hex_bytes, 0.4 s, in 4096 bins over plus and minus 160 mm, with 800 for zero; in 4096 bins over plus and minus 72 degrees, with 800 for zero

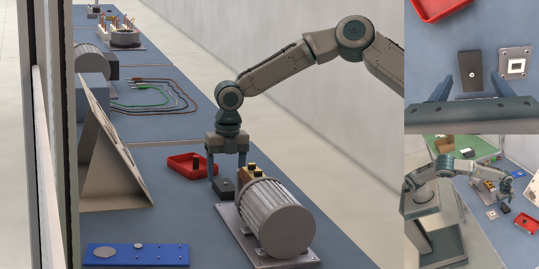R 82 667 1695, 0 100 -1, 97 0 25, 74. Base. Camera 1570, 1 31 95, 100 -3 0

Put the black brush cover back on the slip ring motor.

8078039588008007F3539800800800
